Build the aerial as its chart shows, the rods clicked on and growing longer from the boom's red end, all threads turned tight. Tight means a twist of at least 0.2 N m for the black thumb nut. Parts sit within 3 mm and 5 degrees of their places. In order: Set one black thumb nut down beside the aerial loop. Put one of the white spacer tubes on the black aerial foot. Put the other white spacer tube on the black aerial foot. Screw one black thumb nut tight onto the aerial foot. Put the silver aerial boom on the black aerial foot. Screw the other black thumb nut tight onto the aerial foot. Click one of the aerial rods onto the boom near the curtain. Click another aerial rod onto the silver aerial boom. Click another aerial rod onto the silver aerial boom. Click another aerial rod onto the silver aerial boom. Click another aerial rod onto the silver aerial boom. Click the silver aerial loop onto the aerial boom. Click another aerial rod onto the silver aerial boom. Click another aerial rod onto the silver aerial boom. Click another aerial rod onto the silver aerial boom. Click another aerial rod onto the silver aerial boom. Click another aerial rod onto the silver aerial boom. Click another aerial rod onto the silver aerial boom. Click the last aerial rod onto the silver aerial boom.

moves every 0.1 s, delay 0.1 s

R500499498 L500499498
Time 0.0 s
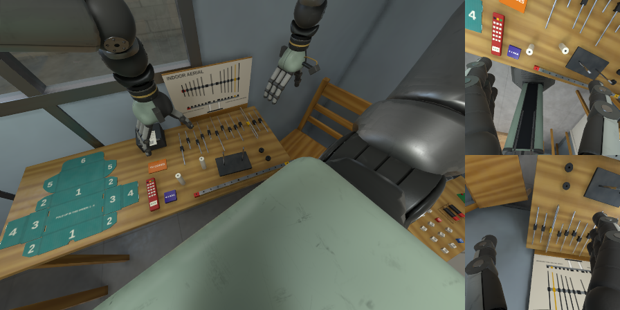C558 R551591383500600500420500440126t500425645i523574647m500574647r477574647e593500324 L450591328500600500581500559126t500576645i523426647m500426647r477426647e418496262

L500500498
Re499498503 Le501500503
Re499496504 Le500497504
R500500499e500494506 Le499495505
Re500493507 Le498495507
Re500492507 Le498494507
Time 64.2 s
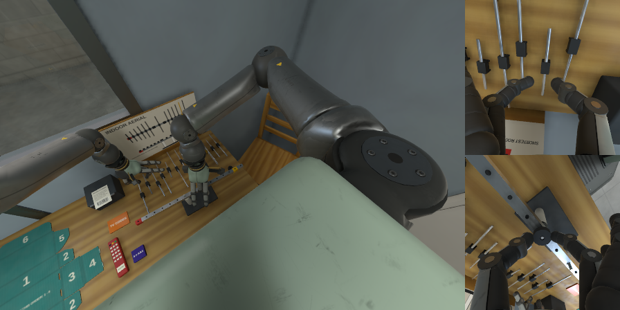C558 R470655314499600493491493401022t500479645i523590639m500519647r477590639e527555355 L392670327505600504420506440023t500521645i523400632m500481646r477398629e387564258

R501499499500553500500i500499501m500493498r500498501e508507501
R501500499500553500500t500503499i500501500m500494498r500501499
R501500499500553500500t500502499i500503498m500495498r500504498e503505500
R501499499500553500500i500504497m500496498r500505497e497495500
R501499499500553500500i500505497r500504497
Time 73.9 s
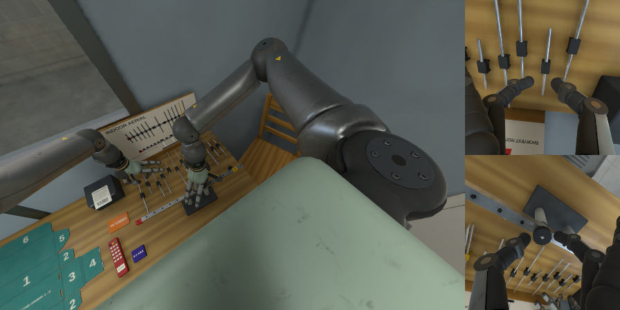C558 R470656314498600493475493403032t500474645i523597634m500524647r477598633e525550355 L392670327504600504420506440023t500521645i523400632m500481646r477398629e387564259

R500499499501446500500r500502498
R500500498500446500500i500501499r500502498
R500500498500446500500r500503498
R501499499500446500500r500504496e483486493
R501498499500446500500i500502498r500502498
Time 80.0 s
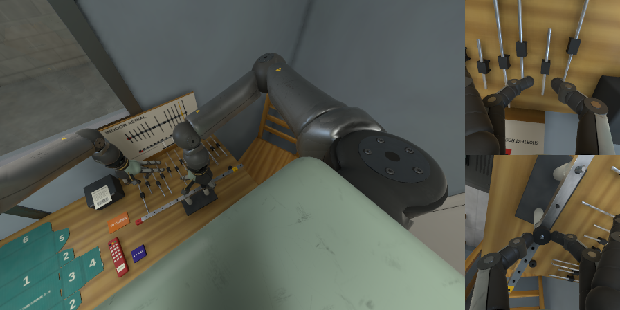C557 R470656314494600503410493543022t500479645i523593637m500519647r477593638e527559355 L392670327504600504420506440023t500521645i523400632m500481646r477398629e387564259

R500499500500476500500i500501500
R500499499500463500500t500499500m500501500
R500500498500452500500t500499500m500501500e503493502
R500500499500446500500t500497500m500503500
R500499499500446500500t500496500m500504500
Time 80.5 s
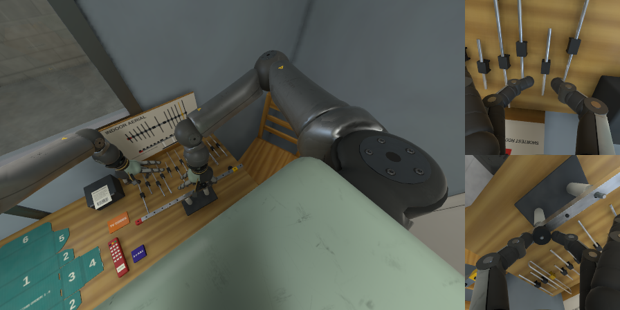C558 R470656314493600499401493490025t500477645i523594637m500520647r477593638e528557355 L392670327504600504420506440023t500521645i523400632m500481646r477398629e387564258

R500499499500446501500m500503500e497489500
R500499499500445501500t500499500i500505496r500505496
R500499499500446500500
R501499498500446500500r500508494
R500499499501446500500i500504496r500507494e487489497 Le503501503
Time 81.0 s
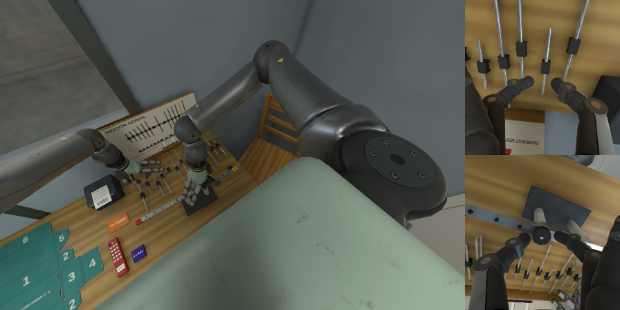C558 R470656313497600494456493410032t500474645i523596635m500524647r477595636e526552355 L392670327504600504420506440023t500521645i523400632m500481646r477398629e387564258

R500500499501445500500r500504496
R500499498500445500500i500504496r500503497
R501499498500446500500i500504497e484487495
R501499499500446501500r500502498
R500499499500446501500
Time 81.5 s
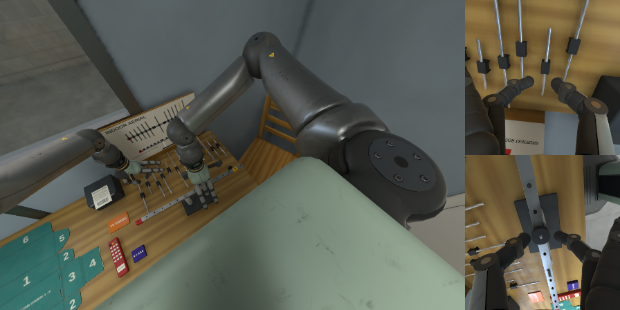C558 R470656313504600494553493415032t500474645i523597634m500524647r477601630e519546353 L392670327504600504420506440023t500521645i523400632m500481646r477398629e387564258

R500499499500446500500i500504496
R501500499501446500500e484487493
R501499499501446500500i500504496
R501499499500446500500i500502498
R501499499500446500500
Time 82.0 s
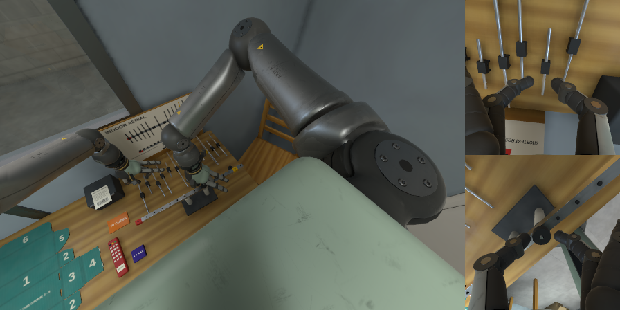C558 R470656313507600500600493500032t500474645i523599633m500524647r477602629e511539350 L392670327504600504420506440023t500521645i523400632m500481646r477398629e387564258

R501499499500446501500e494497496
R501499499500446501500
R501500499500446500500i500502498e500499500
R501500499501446500500e504505503
R501499499500446500500
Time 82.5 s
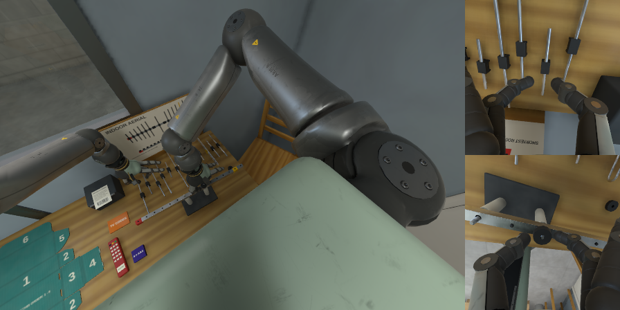C557 R470656314504600506553493585032t500474645i523597634m500524647r477602629e508536348 L392670327504600504420506440023t500521645i523400632m500481646r477398629e387564259

R501499500500446500500
R501499500500449501500 L501499499
R501499499500468501500
hold
hold
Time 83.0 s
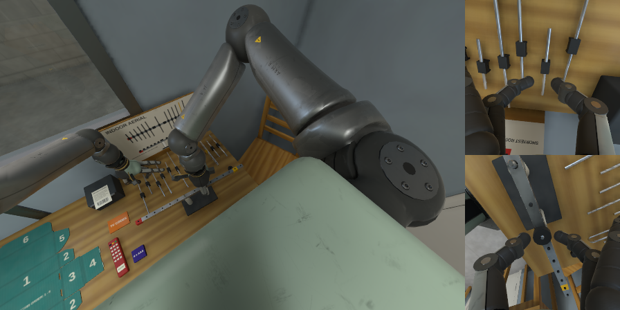C557 R470656314497600506468493595032t500474645i523596635m500524647r477602629e510534349 L392670327504600504420506440023t500521645i523400632m500481646r477398629e388564259

R501500500500500500500
hold
hold
Rt500502500i500507494m500497500
R500499499501502499500t500505500m500494500
R500498499501506499500t500505500
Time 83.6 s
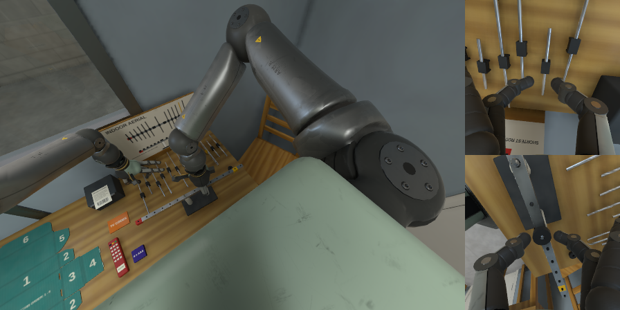C558 R470656314497600506467493594030t500475645i523598634m500523647r477602629e510534349 L392670327504600504420506440023t500521645i523400632m500481646r477398629e387564259

R500498499500512500500t500502499m500497499
R501499499500523500500t500505498i500500499m500493497r500498502
R501500499500535500500i500497502r500496504
R500499499500544500500i500496503r500494505
R501499499500550500500i500498502r500494505e500509501
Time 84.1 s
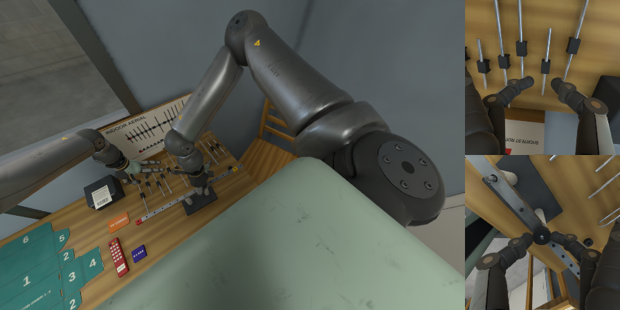C558 R470656314501600507509493599022t500479644i523596635m500518646r477600631e510536349 L392670327504600504420506440023t500521645i523400632m500481646r477398629e388564259

R501500499500552500500m500495499r500494505
R501500499500553500500i500501499r500493505
R501500499500553500500
R501500500500553500500
R501500500500553500500i500497502r500497502e507510503
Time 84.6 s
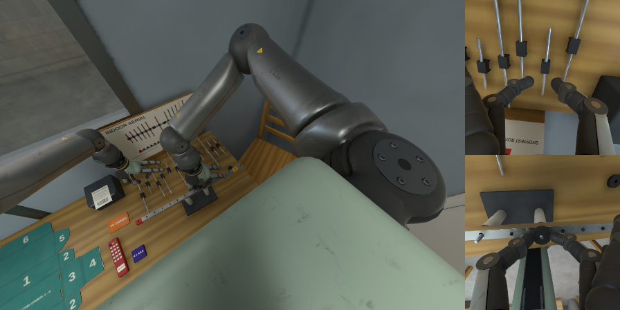C557 R470656314506600503587493549021t500479644i523594636m500518646r477590639e512542350 L392670327505600504420506440023t500521645i523400632m500481646r477398629e388564259

R501500499501553500500i500496502r500497502
R501499499501552500500
R501500500500552500500i500496502r500498501
R501500500500552500500i500496502
R501500499500552500500
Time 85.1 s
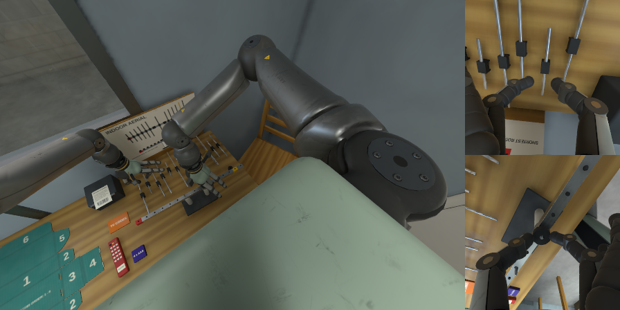C557 R470656314506600497589493455021t500479644i523589639m500517646r477587641e517548353 L392670327505600504420506440023t500521645i523400632m500481646r477398629e388564259

R501500499500553500500e513508504
R501500499500553500500
R501499500500552500500
R501500500500553500500
R501500499500552500500
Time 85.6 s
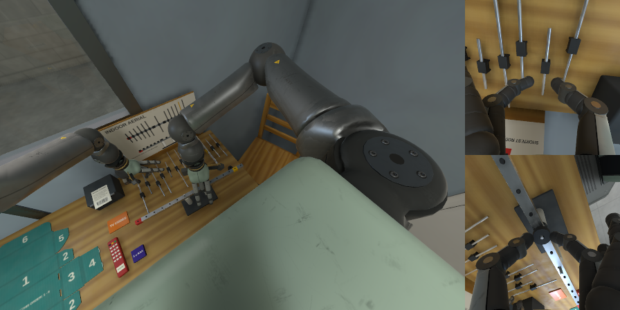C557 R470655314501600493512493401021t500479644i523586640m500518646r477587641e525553355 L392669327505600504420506440023t500521645i523400632m500481646r477398629e387563258

R501500499500552500500t500503500e510510501
R501500499500553500500
R501500499501553500500
R501500499500553500500e501500500
R500500499500553500500e496494500
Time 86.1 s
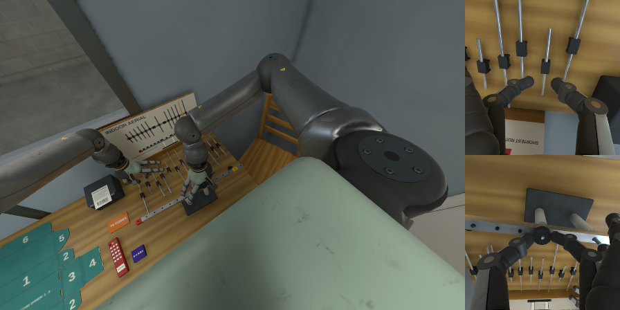C557 R470656314495600496424494435021t500480644i523586640m500518646r477587641e530559355 L392670327504600504420506440023t500521645i523400632m500481646r477398629e387564259

R500500499500552500500
R500500499500552500500e493496499
R501500500500552500500e490493498
R501500500500550500500
R500500499500531500500
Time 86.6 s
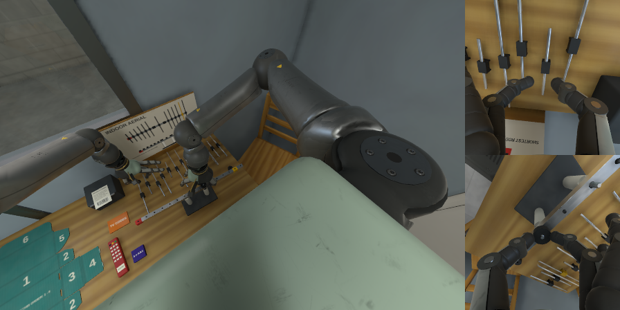C557 R470656314494600502404493526021t500480645i523586640m500518646r477587641e527557355 L392670327504600504420506440023t500521645i523400632m500481646r477398629e387564259

R501500499500511500500
R501500500500502500500
hold
Rt500502499m500496499
R501500499500498500500t500501500m500499500
R501500499500495500500t500499500m500501500
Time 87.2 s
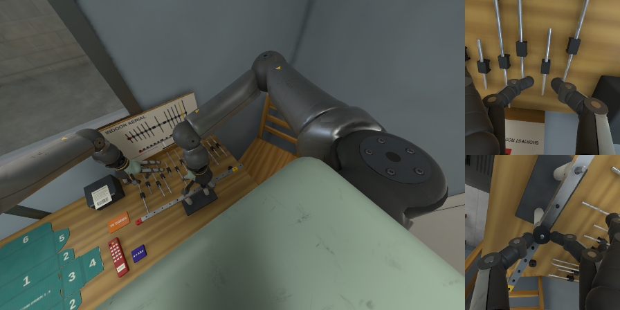C557 R470656314494600503410493544021t500479645i523586640m500518646r477587641e526558355 L392670327504600504420506440023t500521645i523400632m500481646r477398629e387564259

R501500499500487500500
R500500500500476500500t500499500m500501500e501494501
R500500500500463500500t500498500m500501500
R500499499500452500500t500496500m500503500
R500499499500446500500t500496500m500504500e501492501
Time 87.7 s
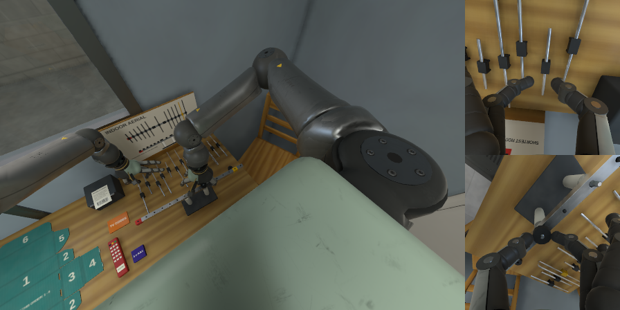C558 R470656314494600500400494500025t500477645i523586640m500520646r477587641e528555355 L392670327504600504420506440023t500521645i523400632m500481646r477398629e387564258

R500499499500445500500t500498500
R500499499500446500500i500507496r500507496
R500499499500446500500i500510494r500511493e494490499
R499499499500446501500i500510493r500511492
R500499499500446501500i500509493r500507494e489488499
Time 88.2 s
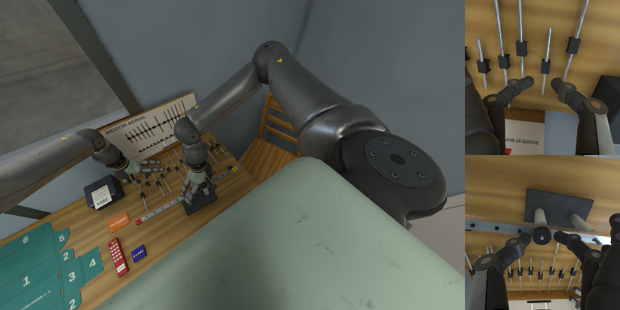C558 R470656314497600495439494421031t500475645i523592637m500524646r477593637e526552355 L392670327504600503420506440023t500521645i523400632m500481646r477398629e387564259

R501500499500445500500i500507495
R500499499500446500500i500505496r500505495
R500499499500446500500e483488494
R500499498500446500500
R500499499500446500500
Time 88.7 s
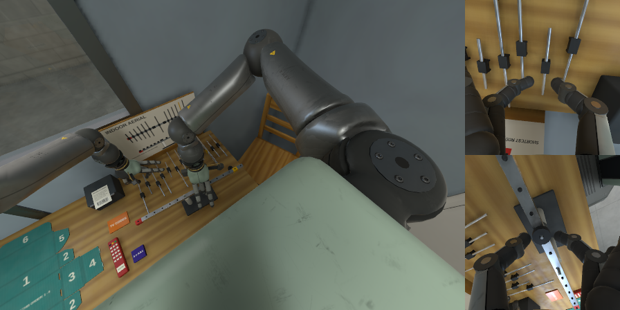C558 R470656313503600494535493407031t500475645i523602630m500524646r477597634e520545353 L392670327504600504420506440023t500521645i523400632m500481646r477398629e387564258

R501499499500446500500
R500499499500445500500e484486493
R501500498500446500500
R501499498500446500500
R501499499500446500500e492497496
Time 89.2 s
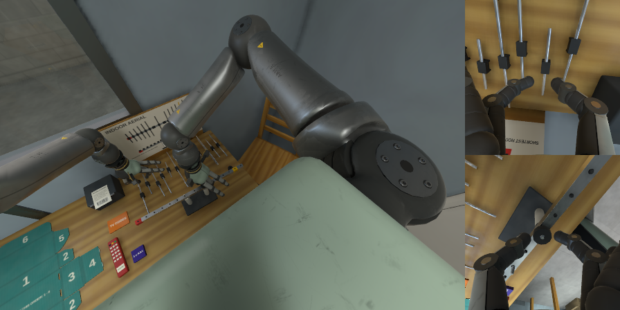C558 R470656313508600499599492490031t500475645i523602629m500524646r477597634e510537349 L392670327504600504420506440023t500521645i523400632m500481646r477398629e387564258

R501499499500446500500
R502500499500446500500
R501499499500445501500e500501500
R501499499500446501500
R502500500500446500500e505505503
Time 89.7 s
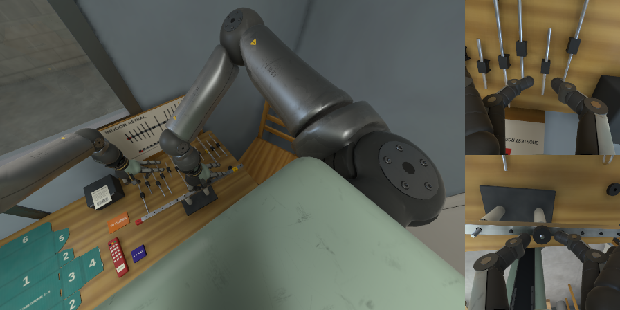C557 R470656313505600506569492572031t500475645i523602629m500524646r477597634e508536348 L392670327505600504420506440023t500521645i523400632m500481646r477398629e388564259

R501499500500446500500e507505504
R501499499500445500500
R501499499500449500500
R501500499500468500500
R500500500500489500500
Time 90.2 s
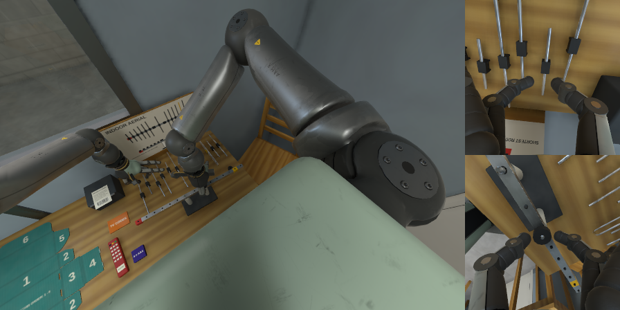C558 R470656314499600507477493597031t500475645i523602629m500524646r477597634e510536349 L392670327504600504420506440023t500521645i523400632m500481646r477398629e387564258

R500499500
R501499499500500500500
R501499499t500502500m500499500
R501499499500501500500t500505500m500495500
R501499500499502500500
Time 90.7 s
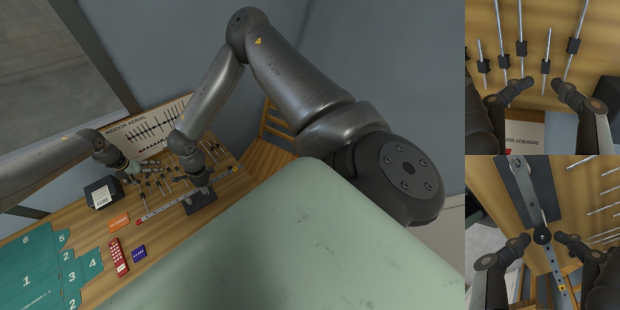C557 R470656314498600507468493594028t500476645i523602629m500522646r477597634e510535349 L392670327505600504420506440023t500521645i523400632m500481646r477398629e387564259

R501500500499506500500t500502500m500499500
R500500499499512500500t500504499i500498502m500495499r500504497
R500500499500523500500t500504499i500494505m500494498r500501499
R500500499500535500500t500505499i500494505r500498501
R500499499500544500500i500494505r500496503
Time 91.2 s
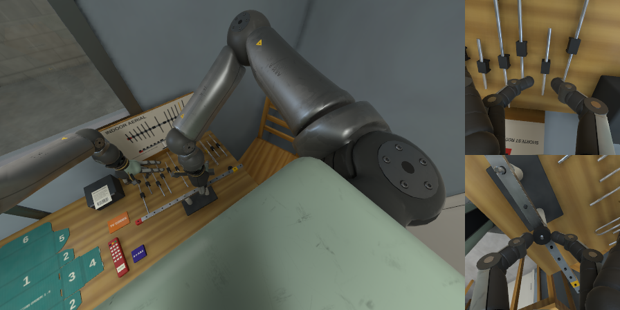C557 R470656314500600506493494600022t500479645i523599632m500519646r477599633e511537349 L392670327504600504420506440023t500521645i523400632m500481646r477398629e387564259

R500499499500549500500i500494505r500494505
R501500500500552500500i500494504r500493505e501509501
R501500500500553500500i500497502r500496503
R500499500500552500500
R500500501500552499500i500497501r500499501
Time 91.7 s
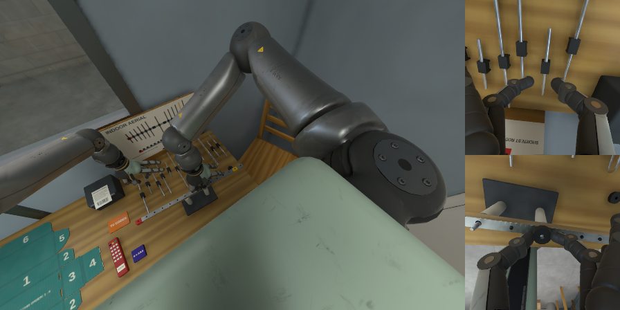C557 R470656314504600504575494565022t500479645i523591638m500519646r477591638e512542351 L392670327504600504420506440023t500521645i523400632m500481646r477398629e387564259

R501500500500552499500
R502500499500548500500i500496502m500495499r500500499
R502500499501530500500r500503498
R501500500501512500500r500502498
R501500501i500499501r500498501
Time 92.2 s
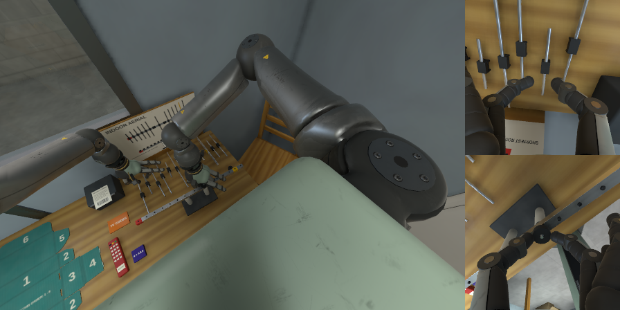C557 R470656313506600500600494496022t500479645i523587640m500519646r477593637e516548352 L392670327504600504420506440023t500521645i523400632m500481646r477398629e387564259

Rt500505498r500498501
R502500501500500500500t500507497i500501500m500491497r500497502
R502500501500502500500t500515494m500480492
R502500501500507500500t500523490i500499501m500468484r500496502
R501499501500517500500t500525489i500496502m500466482r500496502e502501501
R501500502501528500500r500495503
